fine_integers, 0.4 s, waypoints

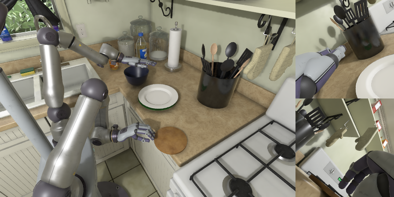R 426 -72 12, 78 -39 -50, 49 -14 86, 35, tips 16 26 137, 25 77 138, 6 77 137, -14 78 134. L 516 336 123, 33 -20 -92, -92 17 -36, 34, tips 61 -114 82, 33 -158 105, 5 -171 110, -22 -161 106. Camera 256 -548 656, 26 74 -62, 94 -35 -2
42608,-7163,1244,17751,12155,6041,3467,1634,2565,13671,2477,7671,13773,550,7694,13741,-1416,7753,13396,51621,33564,12272,-18599,23025,-5606,3424,6115,-11400,8184,3344,-15831,10528,550,-17117,10970,-2228,-16074,10591

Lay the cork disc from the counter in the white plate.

42594,-7145,1242,17759,12172,6031,3476,1650,2582,13672,2475,7669,13771,550,7700,13737,-1438,7793,13371,41626,44916,16179,-17877,21024,-5419,3422,6135,-11404,8243,3341,-15833,10524,550,-17018,10999,-2218,-16086,10602
